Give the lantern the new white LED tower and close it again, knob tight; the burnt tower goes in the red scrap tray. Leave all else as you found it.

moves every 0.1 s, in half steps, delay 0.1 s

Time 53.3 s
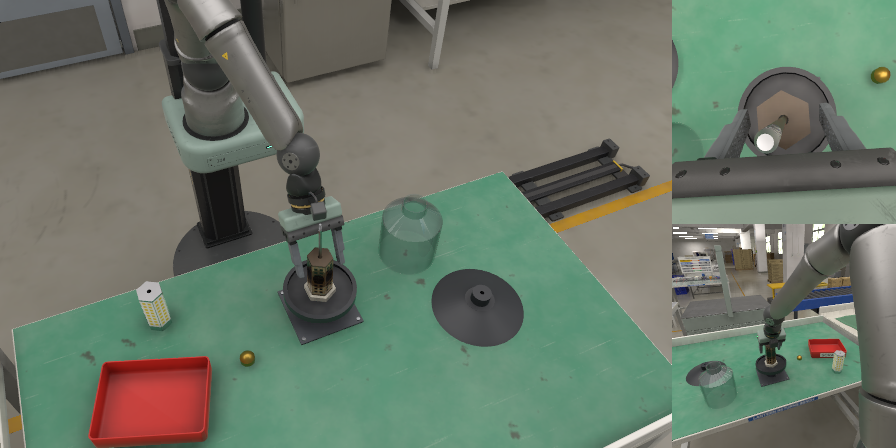C549 R494736422518589458408500460073e434626496

R500500500500500500460
R500500500500500500460
R500500500500500500472
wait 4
R500474500
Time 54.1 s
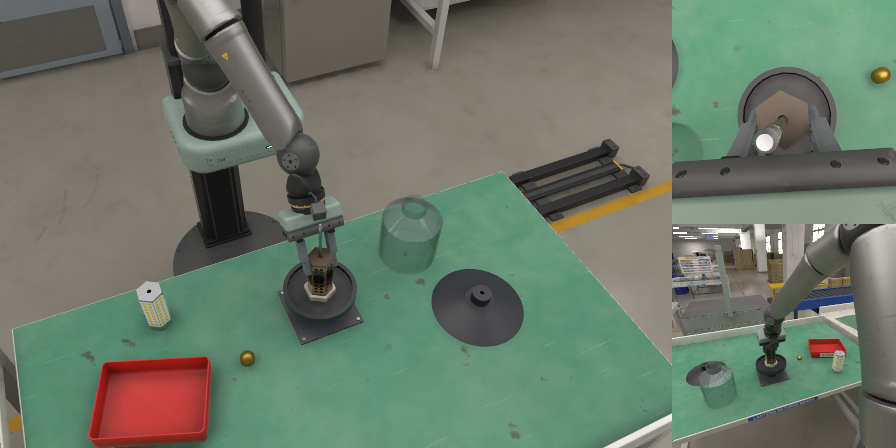C549 R494736422518589458408500460043e434626496

R500446500
R498418500
R500404498
R500396500
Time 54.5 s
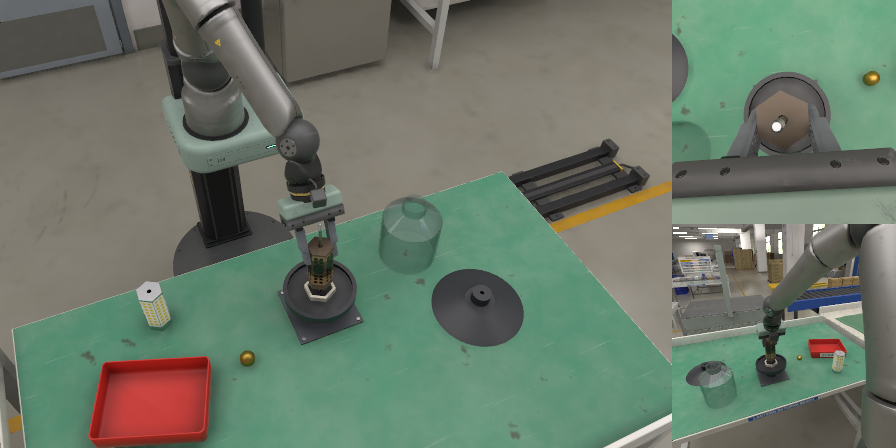C549 R494722422518589458408500460043e429622502

R500394500
R500394500
R500396500
R502398500
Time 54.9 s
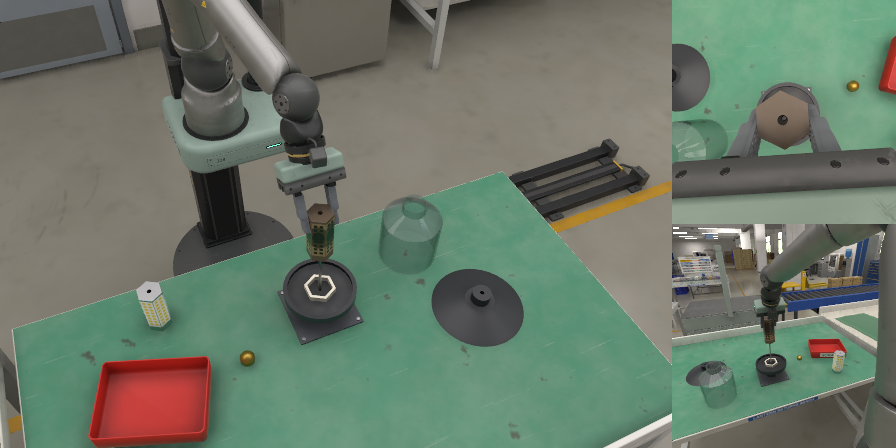C549 R494702422518589458408500460043e426618510

R500404498
R486426488500504500500
R471454475500510500500
R449492457500516500500
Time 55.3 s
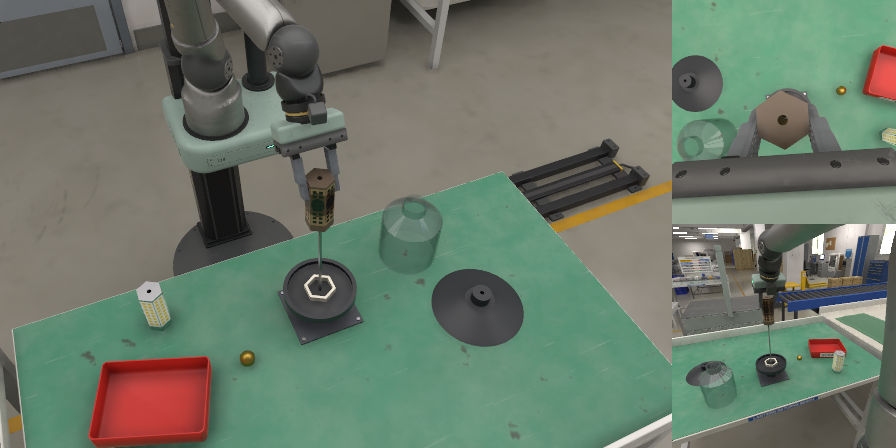C549 R492680421518589458408500462043e425616515

R433524444500518500500
R429546440500518500500
R431556444500520500500
R435564446498520500500
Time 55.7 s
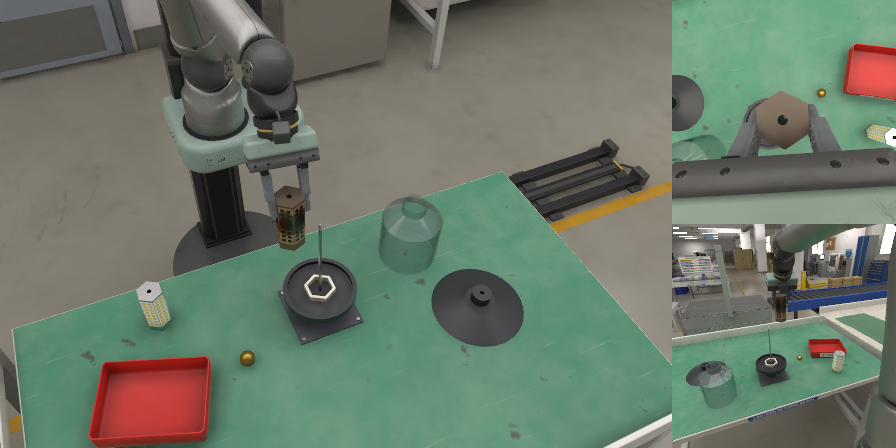C549 R478686409512589457403500475043e422619508

R437568448498520500500
R439570450500520500500
R439570450500520502500e485526454
R437568450500520502500
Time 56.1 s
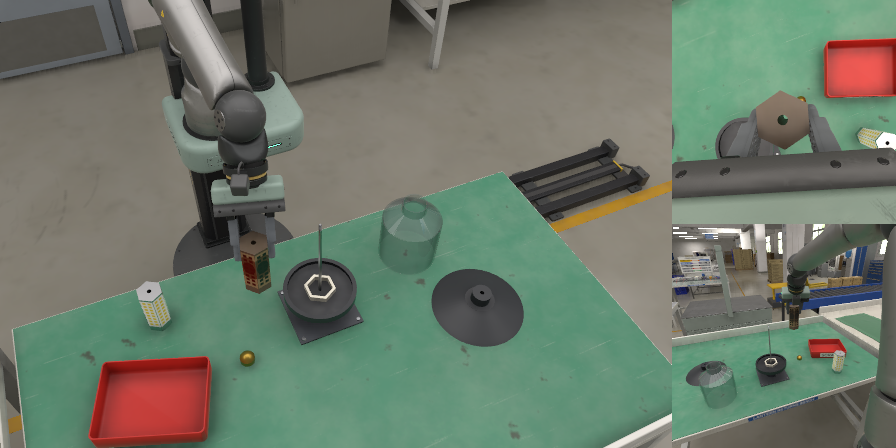C549 R464702397505589455400500490043e420624498

R435568450500520500500
R437566450498520500500
R437564448498520500500
R435564448500520500500
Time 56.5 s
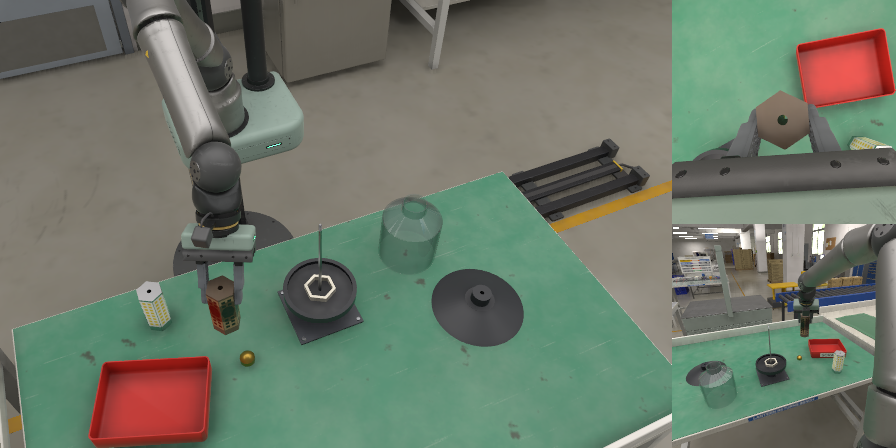C549 R452715387498589455400500504043e418629490

R433562446500520500500
R435562448500520500500
R441564453500520500500
R459570467498514500500
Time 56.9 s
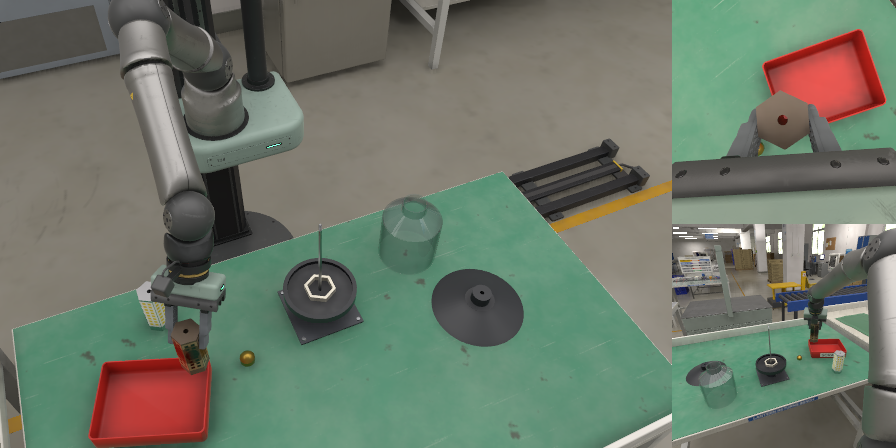C549 R437730375491589456402500519043e416639479

R478572481498508500500
R492562494
R498550500
R500534502
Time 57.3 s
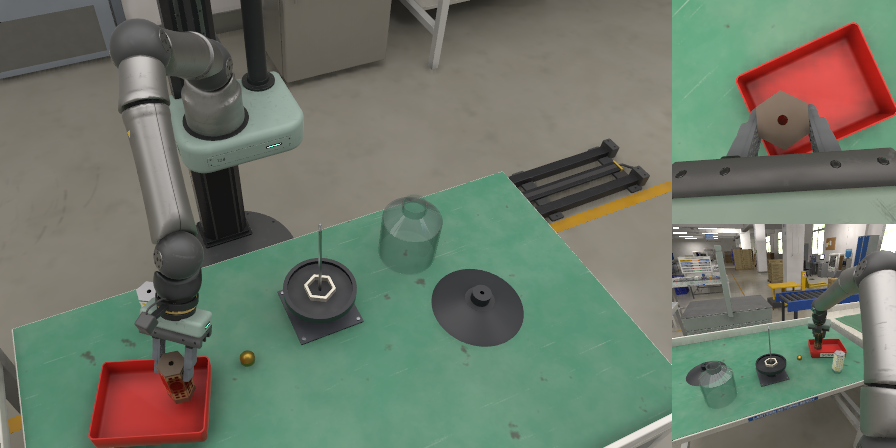C549 R431747370488589456404500527043e417649470

R500522500
R500510500
hold
hold
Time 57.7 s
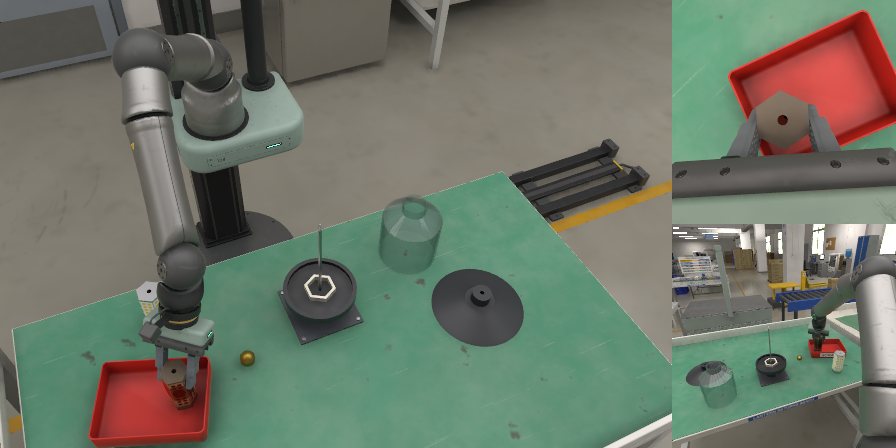C549 R431751370488589456404500527043e417650469

R500500502500500500522
hold
hold
hold
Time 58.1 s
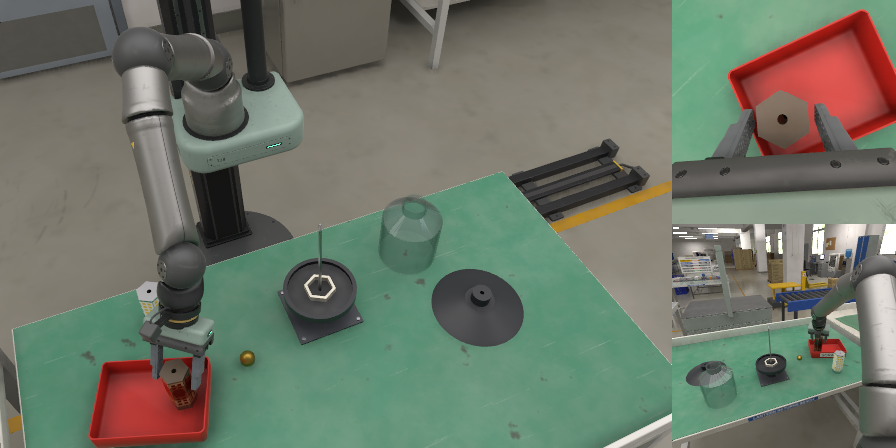C549 R431751370488589456404500527065e417650470

R502488506
R506466516
R503448534500504500504
R495446554502510500500
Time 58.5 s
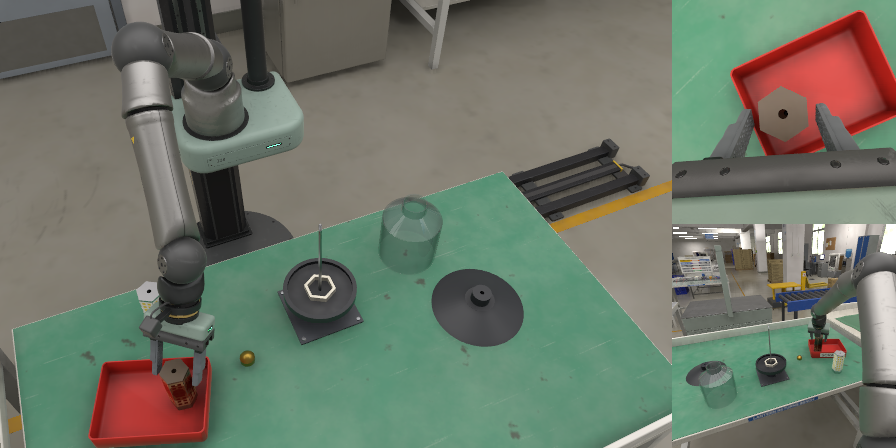C549 R431748372488589456404500527065e417647472

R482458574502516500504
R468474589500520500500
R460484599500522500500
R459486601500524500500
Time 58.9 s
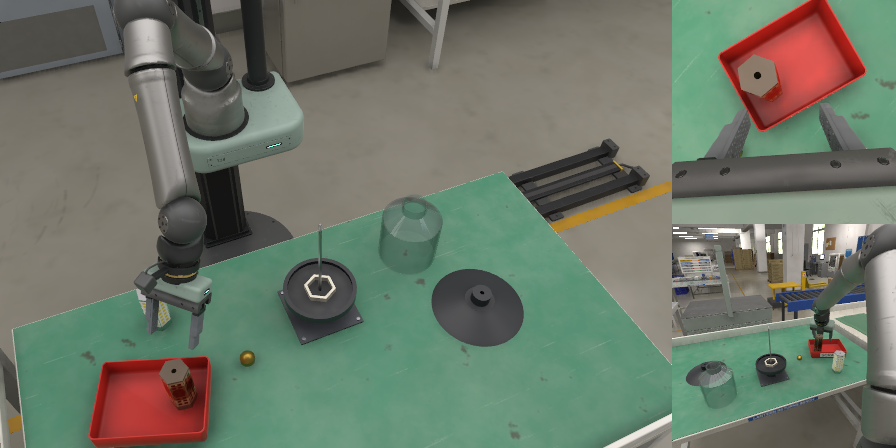C549 R427738387483589458407500537073e419634484

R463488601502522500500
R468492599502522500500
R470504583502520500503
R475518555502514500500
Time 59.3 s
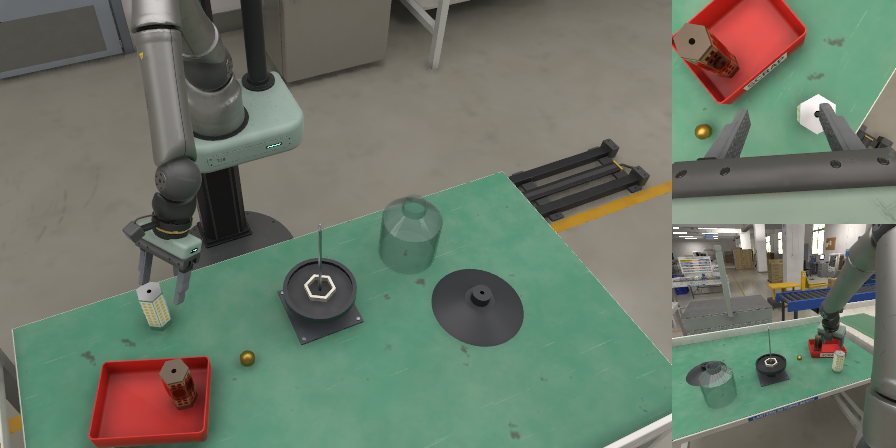C549 R419735410476589461415501553073e422623500

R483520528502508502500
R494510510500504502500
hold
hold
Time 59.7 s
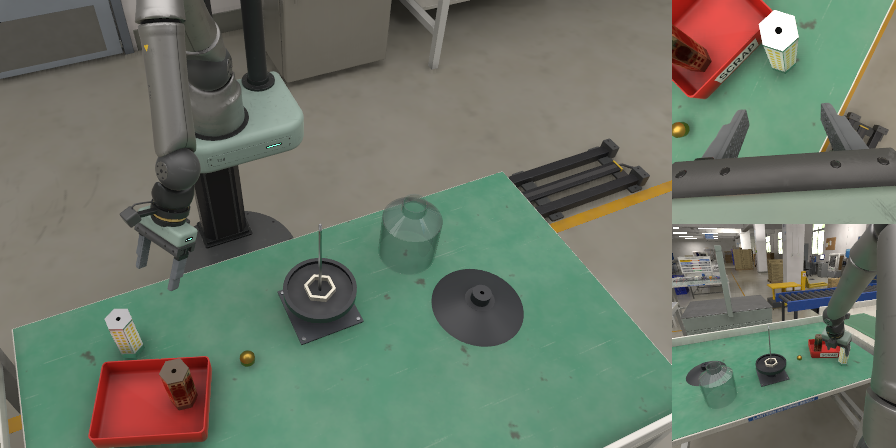C549 R415739418473589463419500559076e423622502

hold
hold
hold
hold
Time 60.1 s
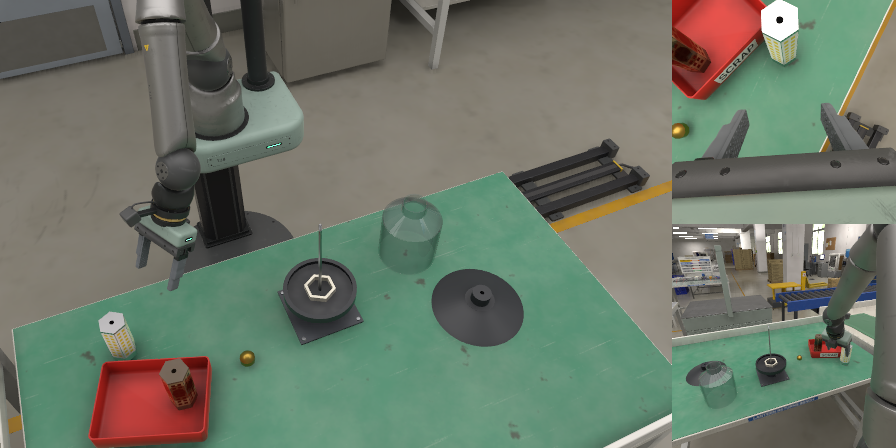C549 R415738418473589463419500559076e423622502

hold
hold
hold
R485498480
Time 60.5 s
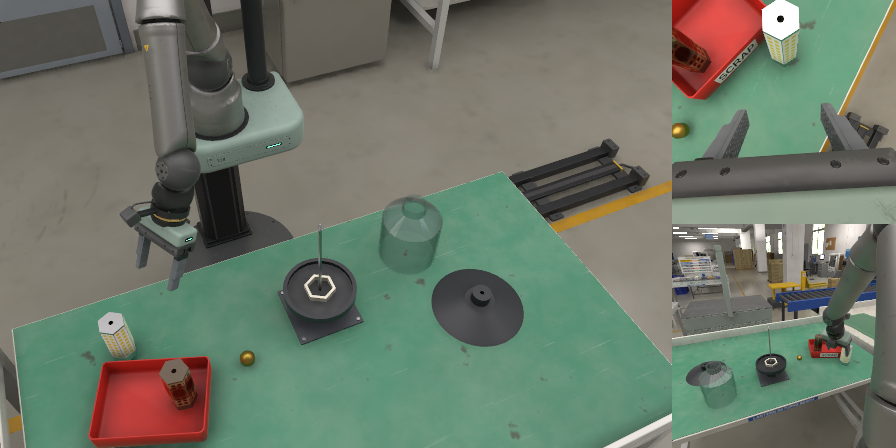C549 R415738418473589463419500559076e423622502

R467496457500502500500
R453498441
R448498433500502500500
R453502441
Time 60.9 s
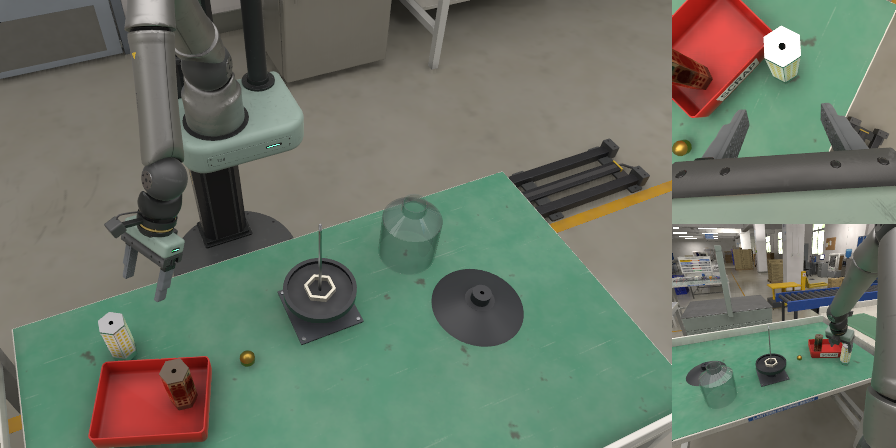C549 R409738410473589464420500560076e420624497

R467504459500502500500
R483502480
hold
hold
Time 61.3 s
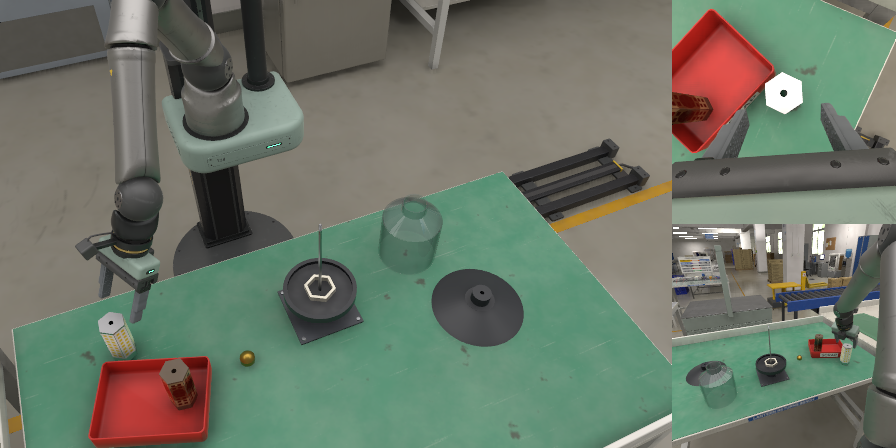C549 R401739400472589465421499561076e415629491

hold
R494520492
R486540484500502500494
R484548482
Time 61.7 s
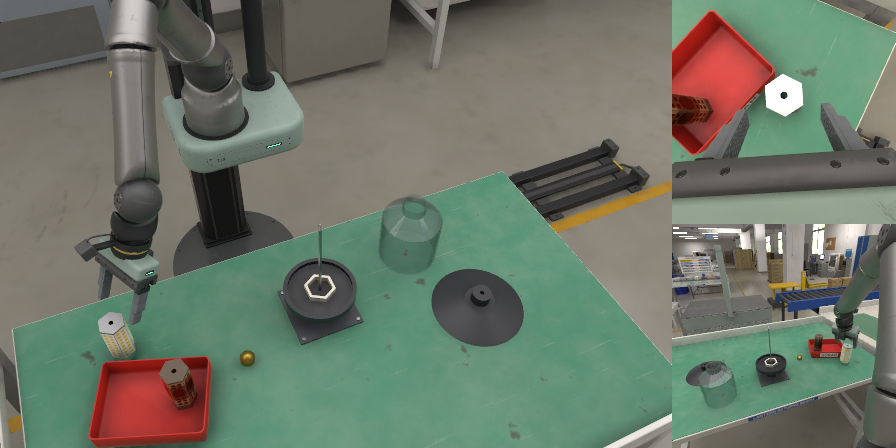C549 R400741399472589464421500561075e415632488

R486544484500502500492
R488538486
R490530488
R494514494
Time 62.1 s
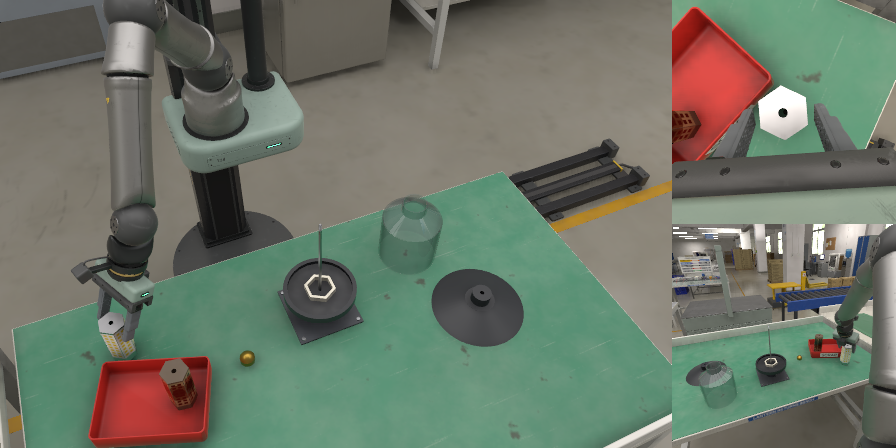C549 R398750395472589465422499562062e414636483

R498504498
hold
R500500500500500500460
R500500500500500500460
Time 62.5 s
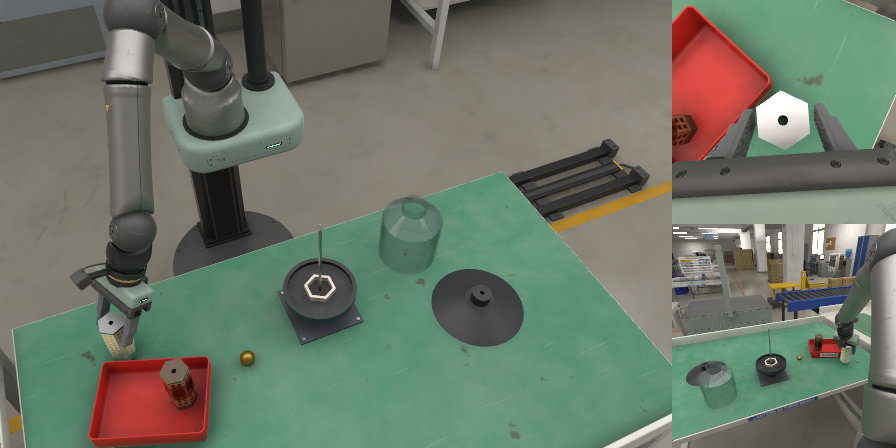C549 R397752395472589465422500562062e414637481

R500500500500500500470
hold
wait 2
R508476504500496500500
R518452510500492500500
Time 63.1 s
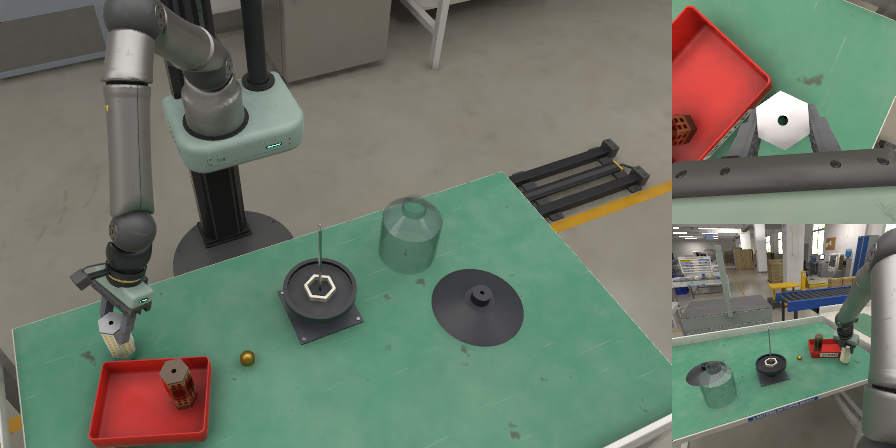C549 R397752395472589465422500562043e414637481

R541436521498484500500
R565434532500478500500
R577432536500474500500
R579436536500472500500
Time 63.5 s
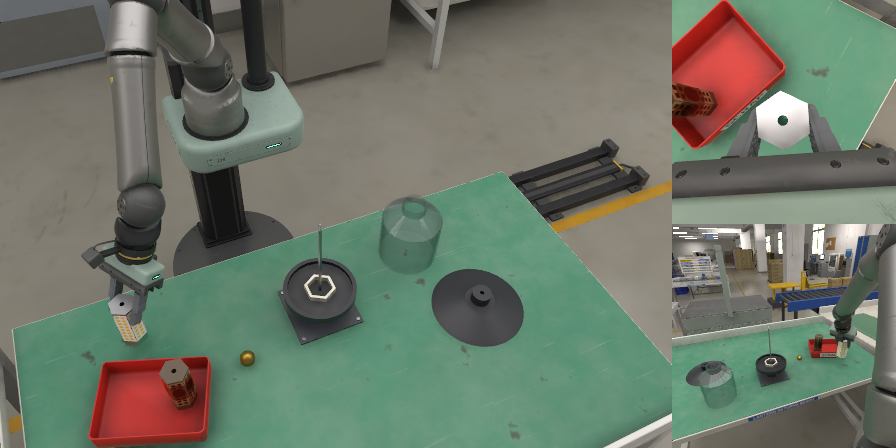C549 R406739399476589461415500553043e415629491

R581436532500474500500
R581434528500474500500
R581434524502472500500
R583432522502472500500
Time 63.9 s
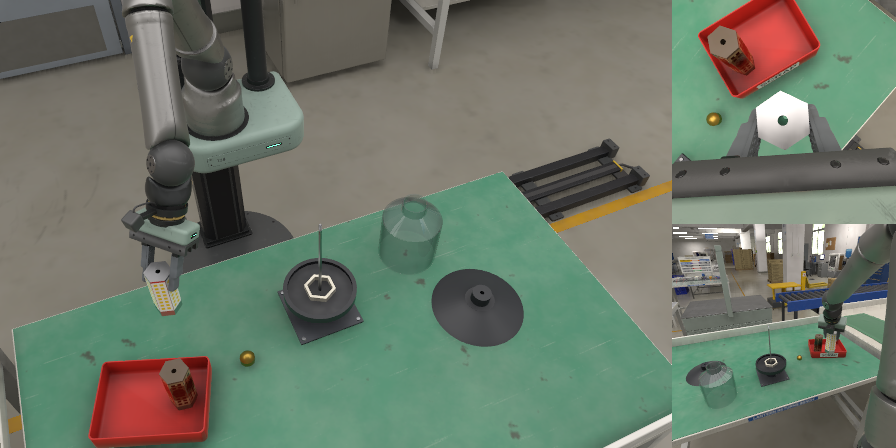C549 R426723407485589457405500531043e419620507

R584430520500474500500
R582430518500474498500
R582432514500474498500
R582430510500472500500
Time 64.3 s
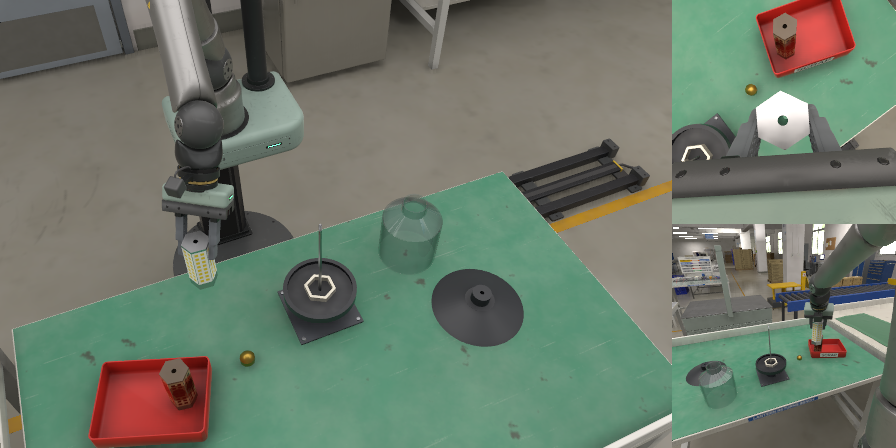C549 R442710411494589455401500514043e421616514

R584430510500472500500
R586432512500474500500
R588434512500474500500
R588438512500474500500
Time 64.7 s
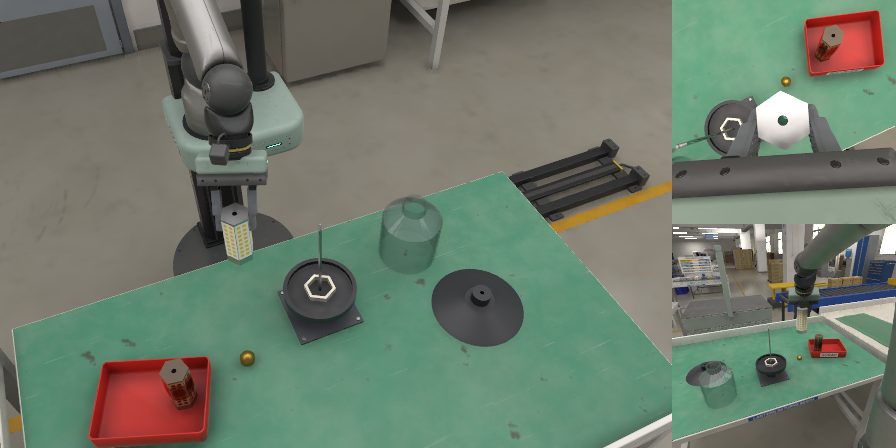C549 R461694414503589455400499493043e424615519

R590444514500474498500
R594450520500472498500
R591466524500474500500
R581484526498478500500e504504484
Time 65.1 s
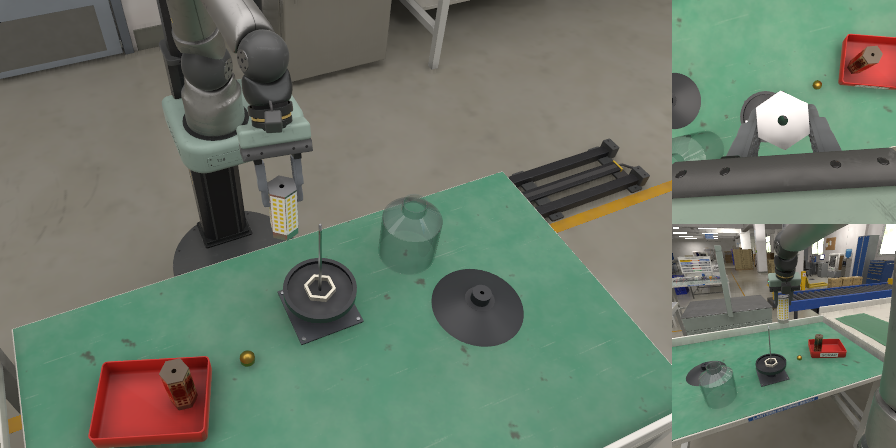C549 R481681418513589457404500472043e426615519

R556508519498484500500e500504486
R526524511500492498500e502504490
R510520504500496498500
R502506502500498500500
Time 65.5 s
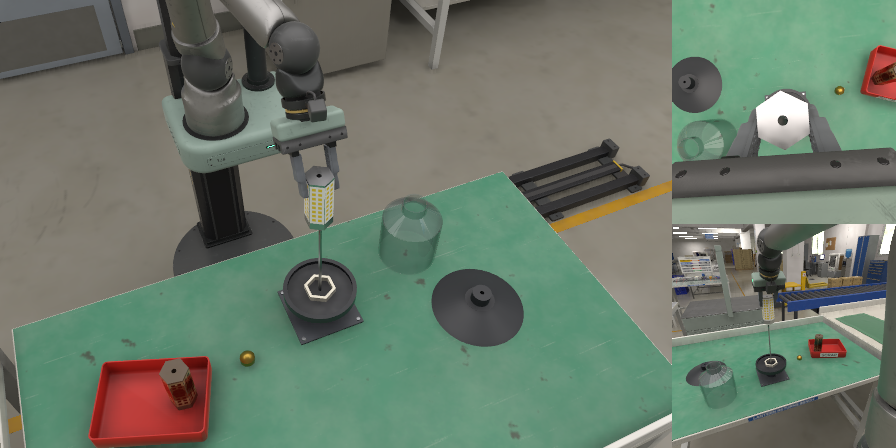C549 R494683422518589458408500460043e427616516

hold
R500500500
hold
R500506500
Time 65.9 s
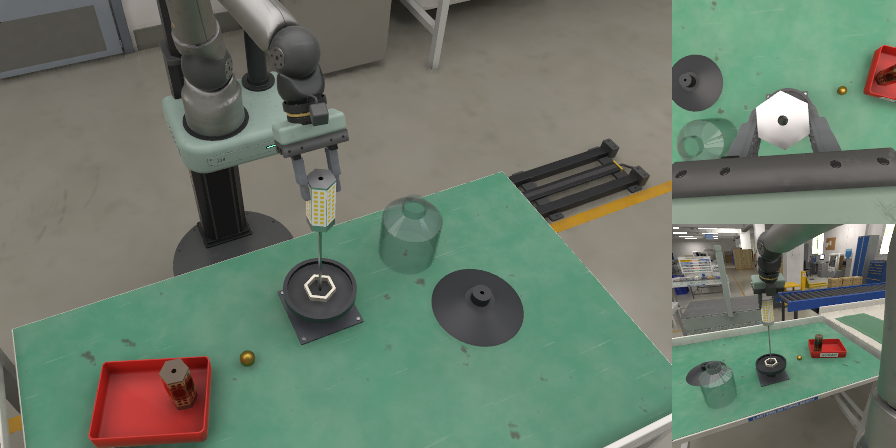C549 R494683422518589458409500460043e427616516

R500512500
R500514500
R498518500
R500534500
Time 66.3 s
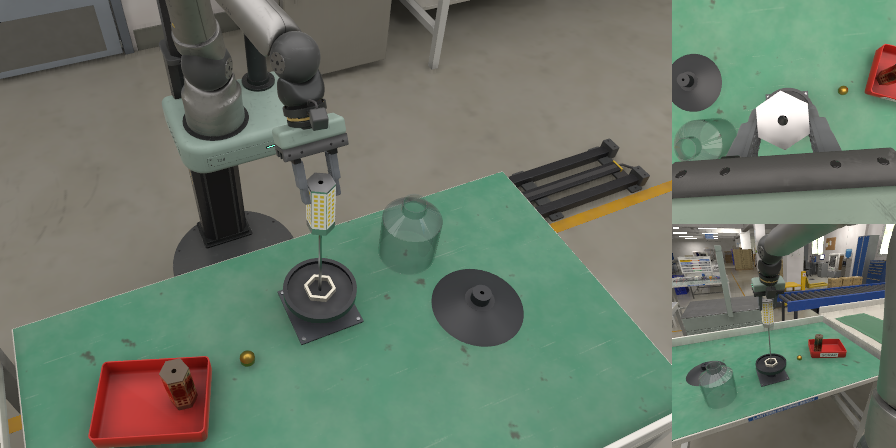C549 R494686422518589458409500460043e427616515

R500552500
R500574500
R498592500
R500602500
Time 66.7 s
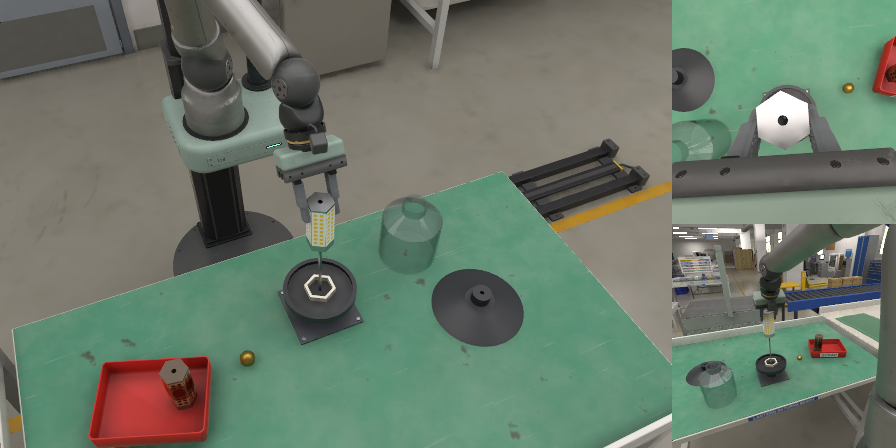C549 R494700422518589458408500460043e427617512

R500602500
R500600502
R500594502
R500574502
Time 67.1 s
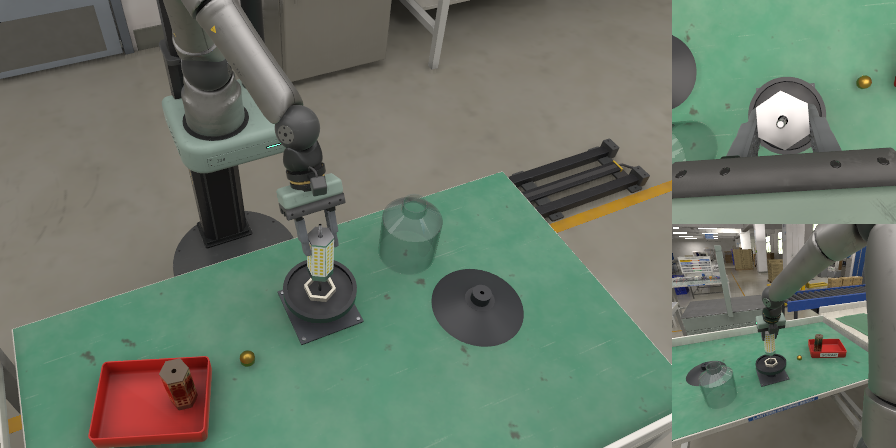C549 R494723422518589458408500460043e430621503

R500550500
R500530502
R500520500
R500516500
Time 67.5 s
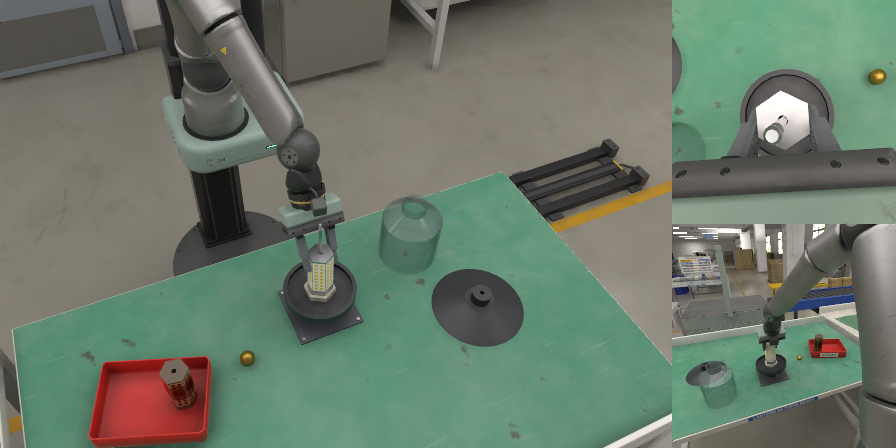C549 R494733422518589458409500460043e434625498

R500514500
hold
hold
hold
R500502500500500500522
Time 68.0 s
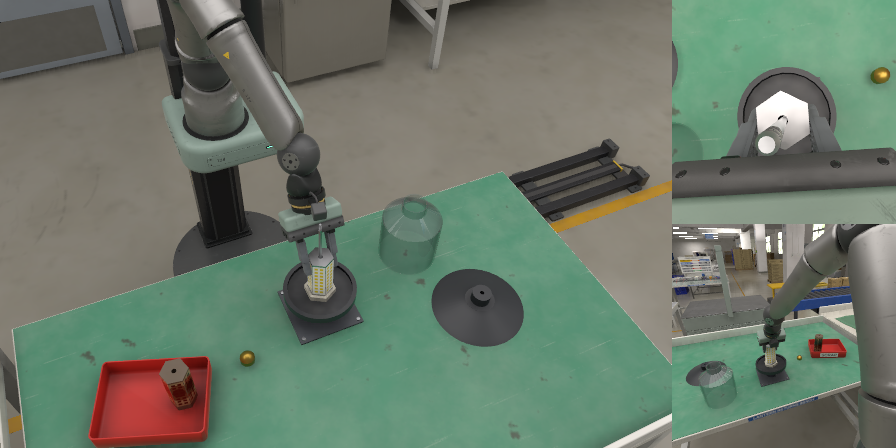C549 R494736422518589458408500460043e435625496

hold
hold
hold
R496488506
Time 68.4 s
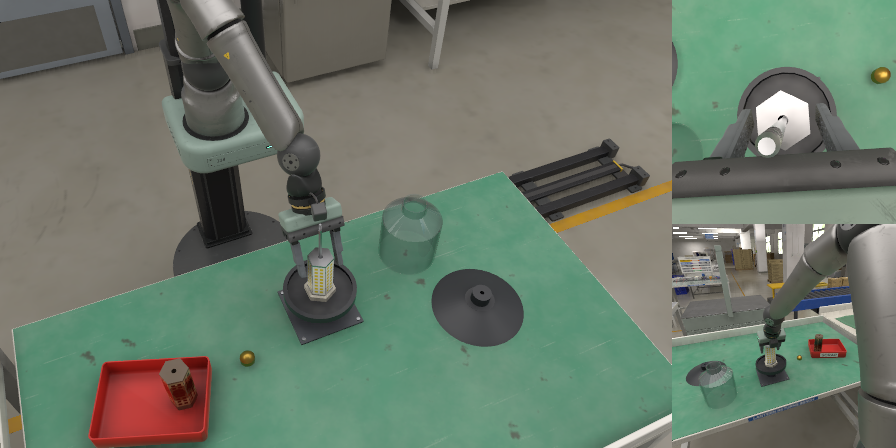C549 R494736422518589458408500460065e435626496

R494470514
R495452528502500500505
R503440540502498502500
R521444551504494502510
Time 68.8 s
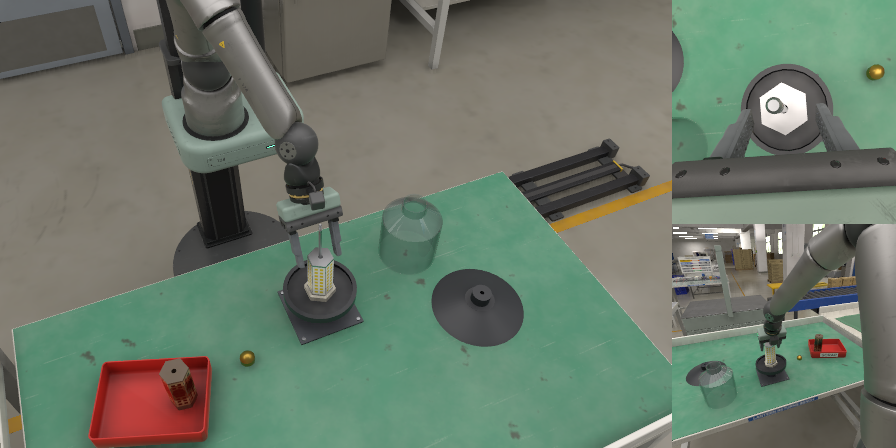C549 R494730425518589459408500460068e432622501

R547460559506492502500
R567480560506492504505
R579494560506492504500
R581504556506494502503
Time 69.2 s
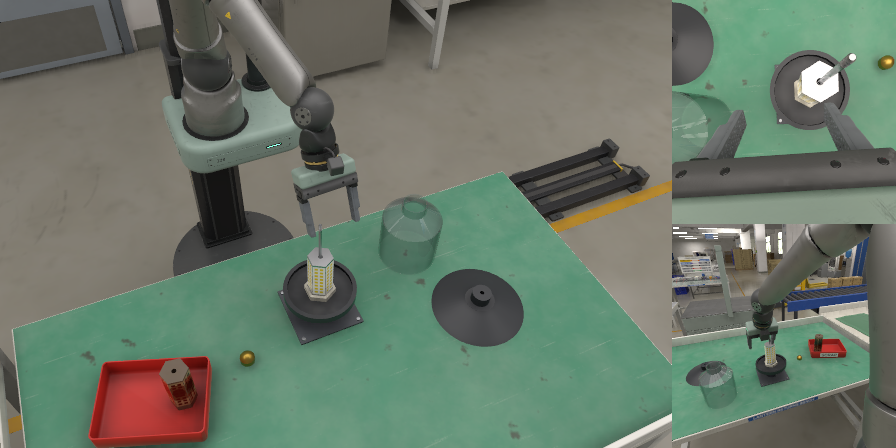C549 R505720440518591463411499454083e435619509

R581504554506494502500
R583502556506492504500
R583498554506492502500
R579496554506492502500
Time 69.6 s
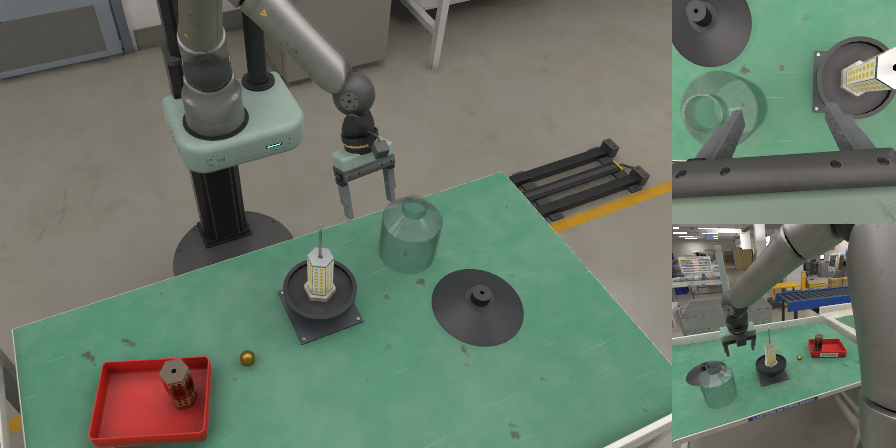C549 R521721451518593468413499450086e441621506

R575496554506492502500
R565502544506494502500
R547512529504496502500
R528514515
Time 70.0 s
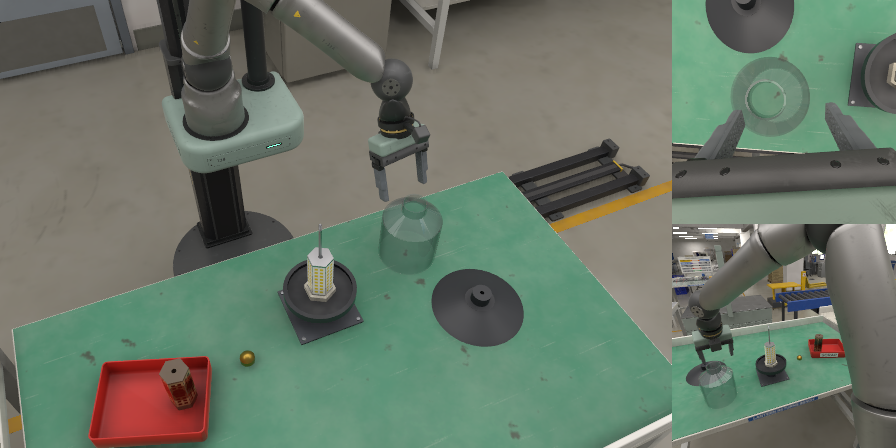C549 R538721463517595473416500445086e452626502

R512506506
hold
R500500500
hold
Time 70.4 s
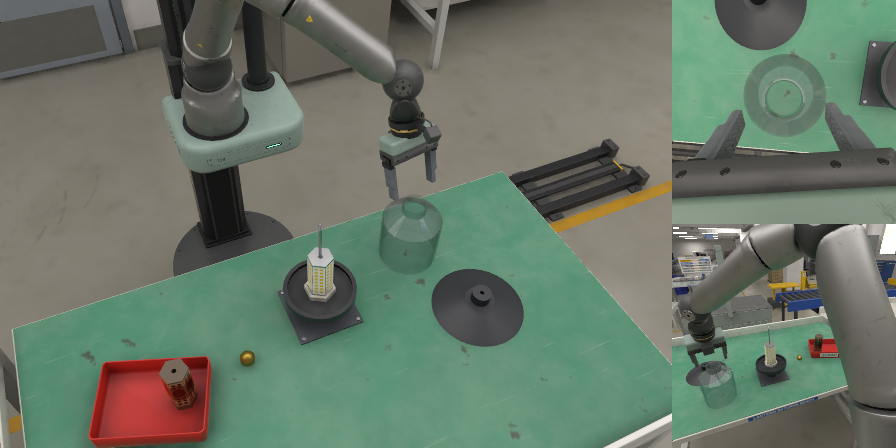C549 R541722464517595474417500445086e453626502

R502510496
R506528492
R508540488500498500494
R506540488
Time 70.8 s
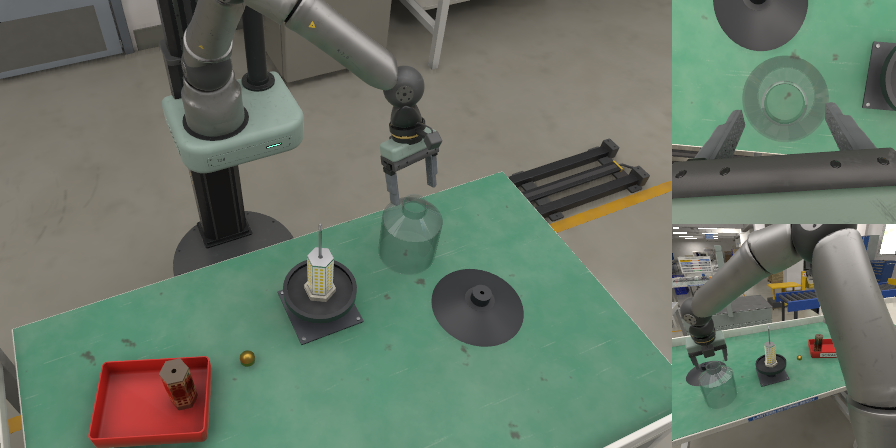C549 R542728462517595474417500444080e455629499

R506534490500500500492
R506528492
R502520494
hold
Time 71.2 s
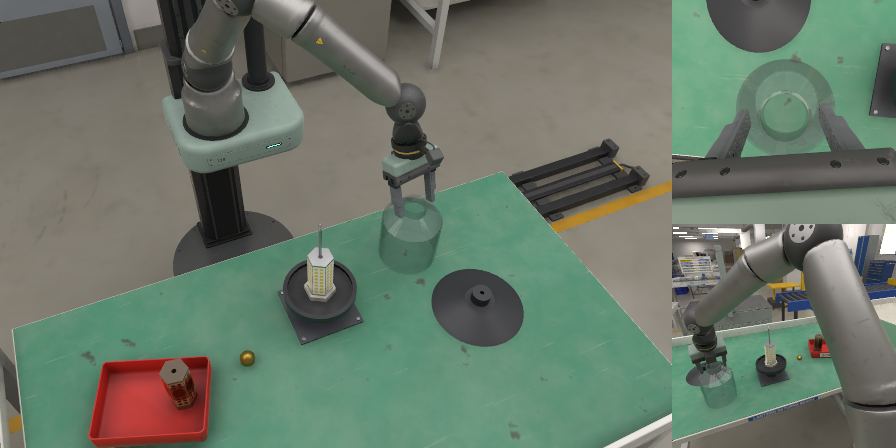C549 R543734461517595474417500444072e458632496

hold
hold
R500500500500500500460
R500500500500500500460
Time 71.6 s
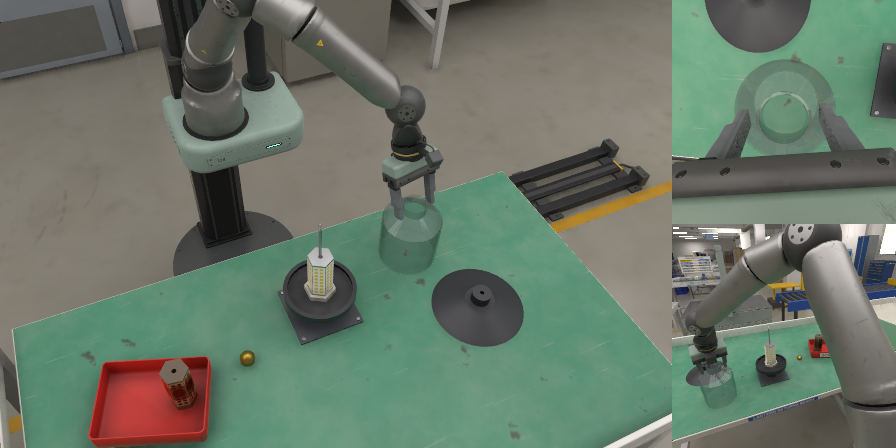C549 R543734461517595474417500444069e458632496

R500500500500500500461
hold
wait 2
R498476498500502500500
R492450494500504500500
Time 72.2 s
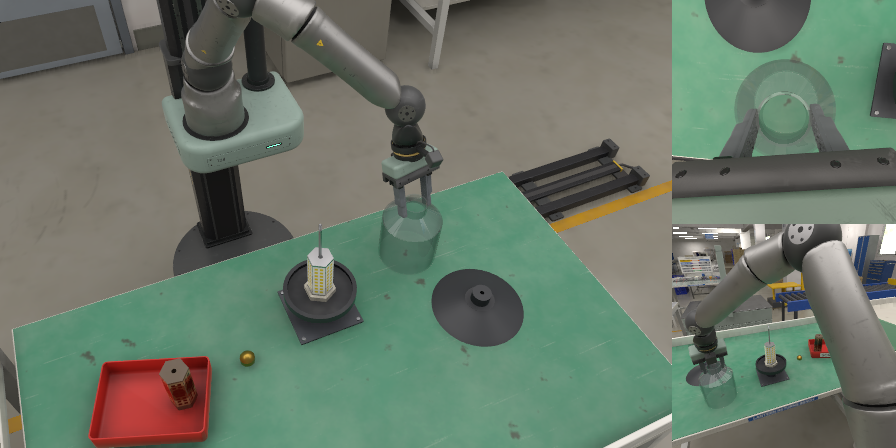C549 R543733460517595474417500445053e457631497

R480426486500508500500
R471412475500510500500
R465406471500512500500
R461408471500514500500
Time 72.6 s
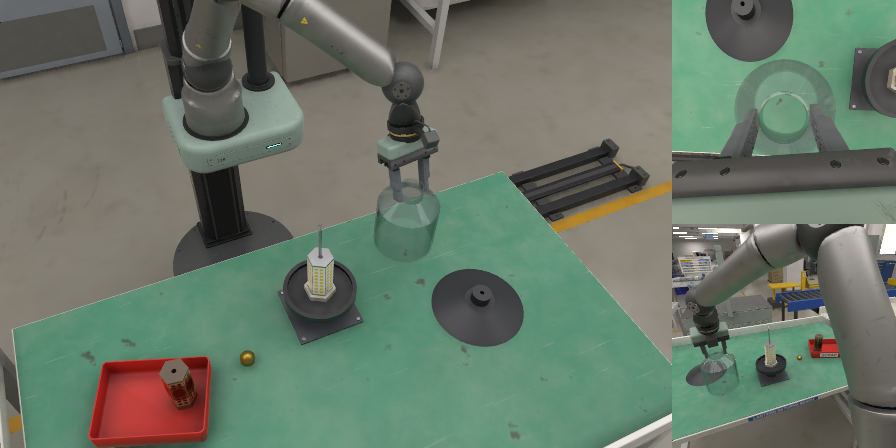C549 R538717457515595473413500450053e452627500

R461410471500512500500
R461408469500512500500
R461408467500512500500
R461410467498512500500
